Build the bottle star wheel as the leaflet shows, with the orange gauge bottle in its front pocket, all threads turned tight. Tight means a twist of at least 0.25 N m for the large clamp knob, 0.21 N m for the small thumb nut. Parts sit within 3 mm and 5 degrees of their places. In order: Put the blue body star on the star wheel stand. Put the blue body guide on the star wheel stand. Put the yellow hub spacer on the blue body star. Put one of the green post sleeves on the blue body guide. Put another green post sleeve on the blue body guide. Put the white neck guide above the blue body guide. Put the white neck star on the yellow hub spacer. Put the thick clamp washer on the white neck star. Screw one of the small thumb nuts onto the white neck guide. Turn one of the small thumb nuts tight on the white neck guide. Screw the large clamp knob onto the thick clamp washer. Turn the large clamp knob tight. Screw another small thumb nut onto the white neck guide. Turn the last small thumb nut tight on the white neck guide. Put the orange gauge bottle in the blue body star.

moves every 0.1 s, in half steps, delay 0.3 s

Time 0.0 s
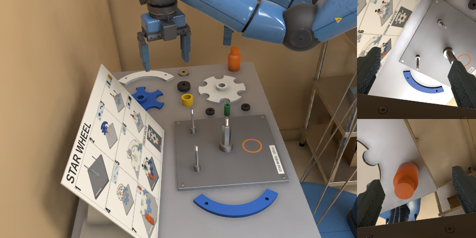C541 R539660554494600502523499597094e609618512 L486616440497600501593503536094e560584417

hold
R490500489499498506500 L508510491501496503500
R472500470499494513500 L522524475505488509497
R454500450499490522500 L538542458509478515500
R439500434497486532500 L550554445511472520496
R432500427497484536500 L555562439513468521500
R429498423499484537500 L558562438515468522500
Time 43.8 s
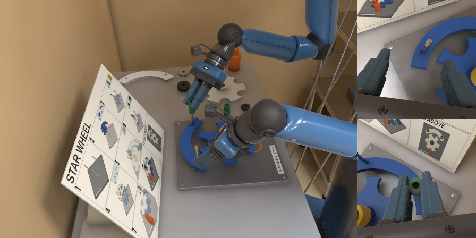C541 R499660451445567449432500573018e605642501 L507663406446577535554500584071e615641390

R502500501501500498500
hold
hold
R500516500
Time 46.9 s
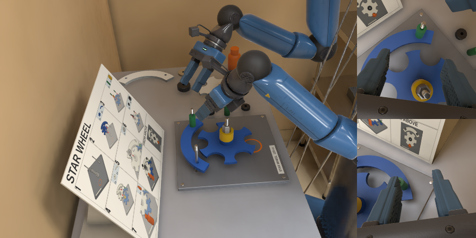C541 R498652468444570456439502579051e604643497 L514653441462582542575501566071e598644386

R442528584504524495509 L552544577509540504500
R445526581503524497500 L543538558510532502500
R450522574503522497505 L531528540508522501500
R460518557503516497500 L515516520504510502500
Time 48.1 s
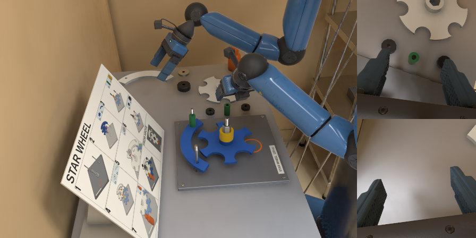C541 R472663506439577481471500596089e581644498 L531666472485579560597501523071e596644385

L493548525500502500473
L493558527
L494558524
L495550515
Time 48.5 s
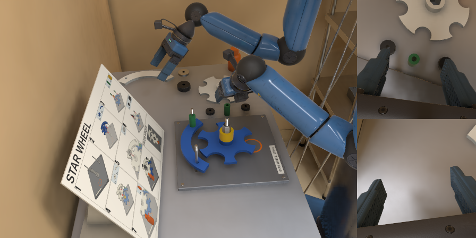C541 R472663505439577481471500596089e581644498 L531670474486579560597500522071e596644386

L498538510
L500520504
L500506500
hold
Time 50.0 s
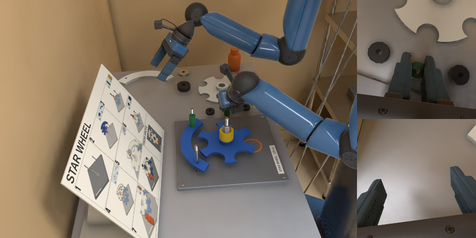C541 R472663506439577481471500596089e581644498 L529683479486579560597500522018e594644387

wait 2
L494472493498498499500
L484444482496494498500
L464442458494486498500
L447450436491480496500
L442454423491474496500
L445458415493472497500
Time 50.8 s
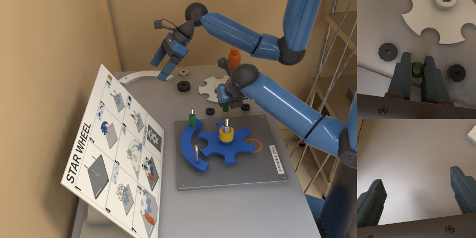C541 R472663506439577481471500596089e581644498 L527676476484580558597500526018e593644388

L456462407494472499500
L466464402497472501500
L474464399499470502500
L479466397501470503500
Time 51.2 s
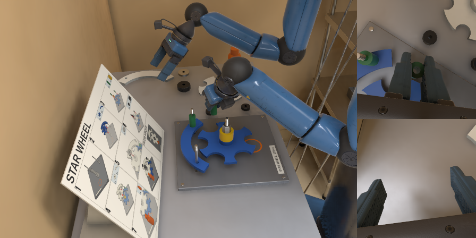C541 R472663506439577481471500596089e581644498 L515666458476583550590499544018e592644389

L481468398502472505500
L481468398502472505500
L482468401503474503500
L484472410505476504500
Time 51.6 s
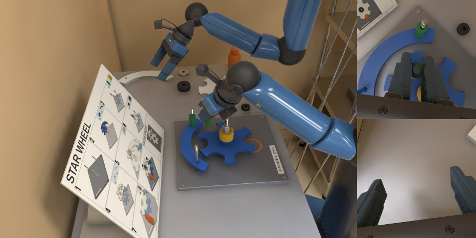C541 R472663505439577481471500596089e581644498 L510658436465582544578500562018e598644387

L488490436505478504500
L493508462503482503500
L495510481
hold
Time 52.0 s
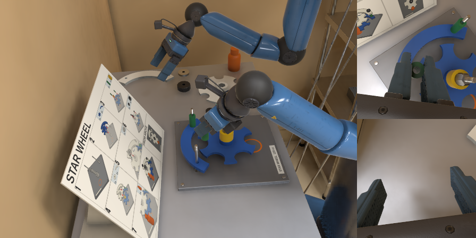C541 R472663505439577481471500596089e581644498 L506651415454580539565500576018e602644388

hold
hold
L487500510
L477502518
L477506518
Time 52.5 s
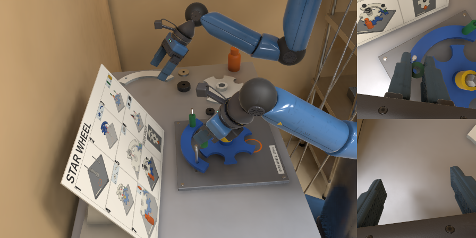C541 R472663506439577481471500596089e581644498 L505653412451579537560500580018e605643388

L483512514
L491512507
L497514501
L501514498
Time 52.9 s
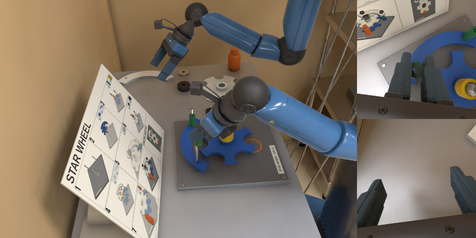C541 R472663506439577481471500596089e581644498 L501654415451579537560500580018e601644388

L503512499
L500508500
hold
hold
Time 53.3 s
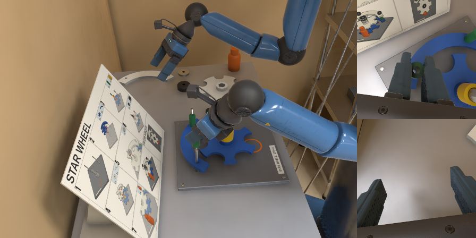C541 R472663505438577481471500596089e581644498 L500657415451579537560500580018e601644388

hold
hold
hold
L500508500
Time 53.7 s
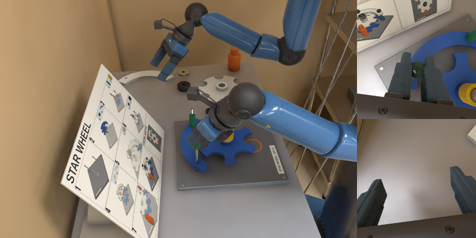C541 R472663506439577481471500596089e581644498 L500658415451579537560500580018e602644388

L500516500
L500518500
L500516500
hold
L500510500501498498500
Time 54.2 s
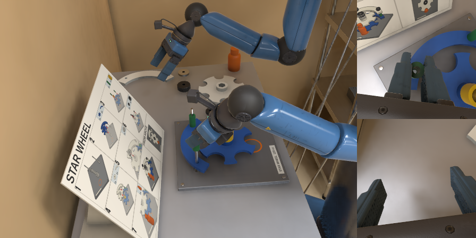C541 R472663506439577481471500596089e581644498 L500660415451579537560500580018e603644388

hold
hold
L501506503
L500504504
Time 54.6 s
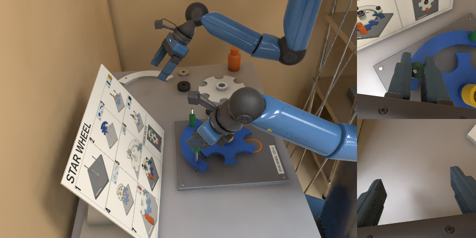C541 R472663506438577481471500596089e581644498 L500661415450578537560500580018e604643388

L500504500
L498504495
L501504498
L505502504
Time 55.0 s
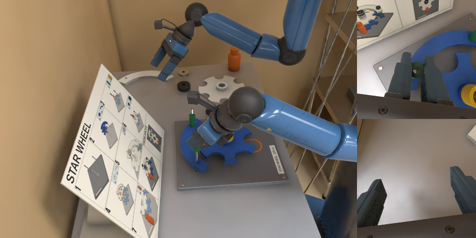C541 R472663505439577481471500596089e581644498 L500661415450579537560500580018e603644388

L501500503
L496500500
L499500497
L503500497
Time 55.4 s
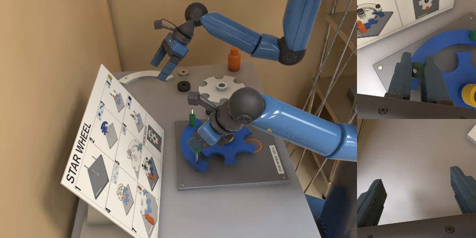C541 R472663506439577481471500596089e581644498 L500661415450579537560500580018e604644388

L503500503
L499500506
hold
R500500500 L500500500
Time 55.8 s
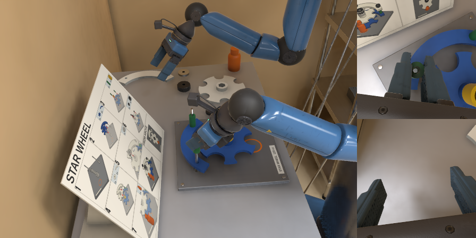C541 R472663506439577481471500596089e581644498 L500662415451579537560500580018e604643388

hold
L500502500
hold
hold
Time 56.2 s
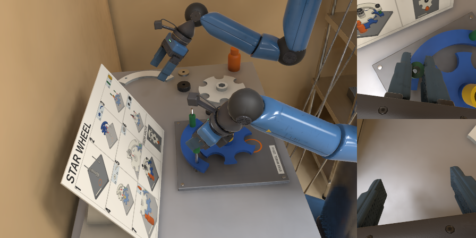C541 R472663505439577481471500596089e581644498 L500662415451579537560500580018e604644388

hold
L500516500
L500532500
L500540500
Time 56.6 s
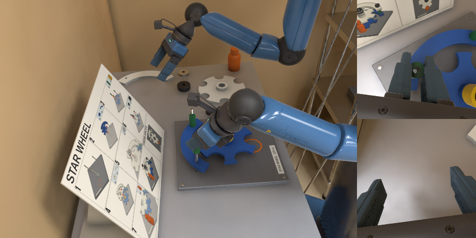C541 R472663505439577481471500596089e581644498 L500662415451579537560500580018e604644388

L500540500
L500532500
L500522500
hold
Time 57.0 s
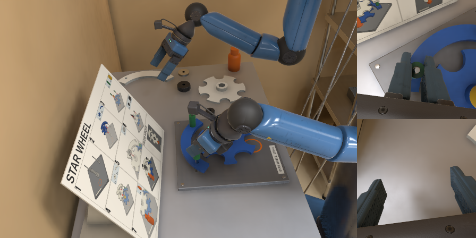C541 R472663505438577481471500596089e581644498 L500669415451579537560500580018e606643387

L502502501
hold
hold
L500502500500500500516
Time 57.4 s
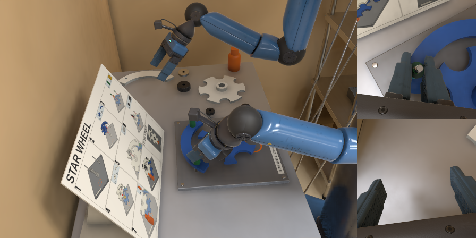C541 R472663506439577481471500596089e581644498 L500673415450579537560500580018e607643387

hold
hold
hold
hold
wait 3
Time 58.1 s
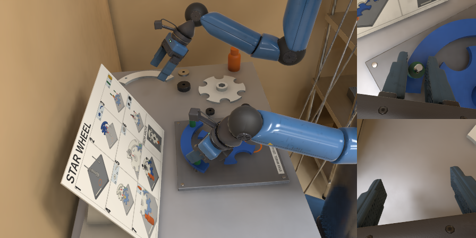C541 R472663506439577481471500596089e581644498 L500673415450579537560500580033e608643387

hold
R485504515504500491500 L509474493
R469508532508498482500 L520448485500500500509
R453512547511496474500 L536440478
R445516557512496468500 L550444476500500500532
R441514561513496464500 L565468476502498501500
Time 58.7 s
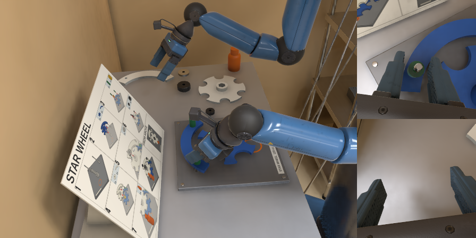C541 R471663507441579482471500596089e578644498 L501671415450578537560500580034e608643387

R440512563514494463500 L577496479503498503536
R440512563513494464500 L566512483503498503500
R441512561513494464500 L546516489501498503500
R446510555512494468500 L524512495
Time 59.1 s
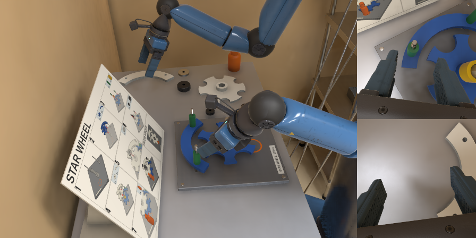C541 R459667519461591488468499595089e555638505 L512660410450578537559500581058e617641389

R452508549509496474500
R464508539509498480500
R475506526506498485500
R488502512504498491500
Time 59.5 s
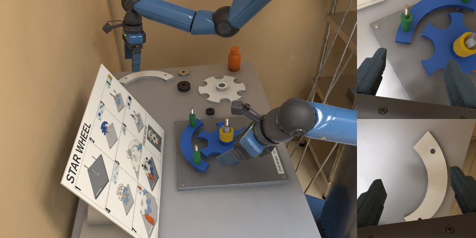C541 R446669532488599496463499593089e529621513 L523662407448577537558500581080e631636392

hold
hold
hold
R514524504499500502487
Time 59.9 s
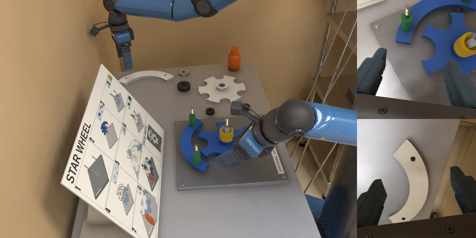C541 R440670538501600500461500592089e516606516 L522663407448577537558500581080e631636392

R525546509499498502475
R531562509
R529566508500498500474
R520560504
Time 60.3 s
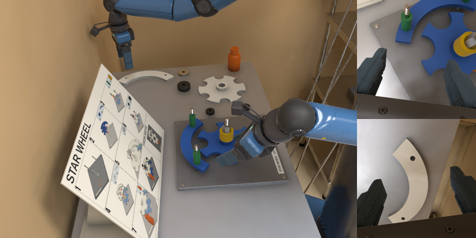C541 R441672539500600500461500592089e517608516 L523663407448577537558500581080e631636392

R507544503
R502524501
hold
hold
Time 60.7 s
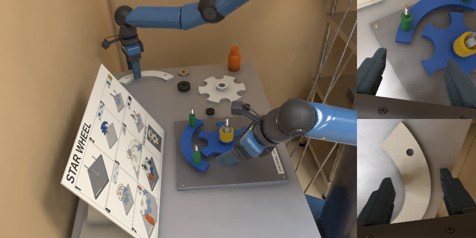C541 R447686540500600500460500591063e522613517 L523663407448577537558500581080e631636392

hold
R500498500500500500460
R500500500500500500460
R500500500500500500460
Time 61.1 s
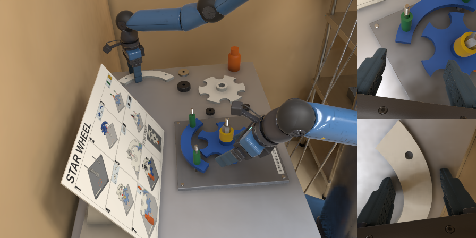C541 R447689541500600500460500591063e521612517 L523663407448577537558500581080e631636392

hold
hold
R500498500500500500460
R500498500500500500461
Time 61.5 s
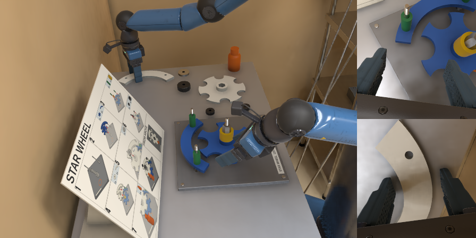C541 R447689541500600500460500591058e521612517 L523663407448577537558500581080e631636392

hold
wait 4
R501478492500498500500
R502458479500494500500
R505456454500484500500
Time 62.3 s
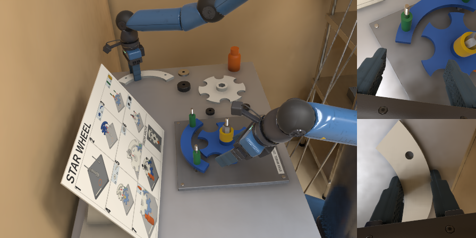C541 R447689541500600500460500591039e521612517 L523663407448577537558500581080e631636392

R509460430500474500500
R511464420500470500500
R511466420501470498500
R508470427499472497500
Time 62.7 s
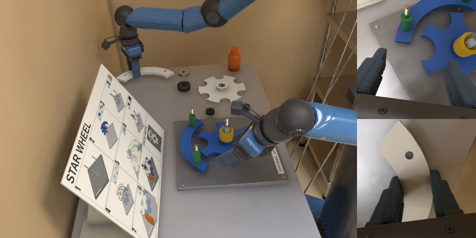C541 R447682535500600500454500589039e524616514 L523663407448577537558500581080e631636392

R507476438498478499500
R505480452498484499500
R504486467500486500500
R503492484
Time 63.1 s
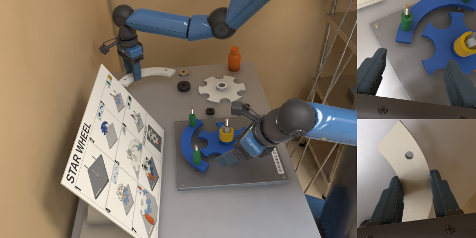C541 R449675518500600500435500576039e528622505 L523663407448577537558500581080e631636392

R502498494
hold
hold
B499500500
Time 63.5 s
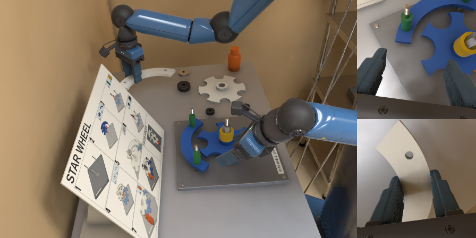C541 R450672510499600500428499569039e530623502 L523663407448577537558500581080e631636392

B492500500
B479500500
R506496501500500500500 B465500500
B453500500
B445500500
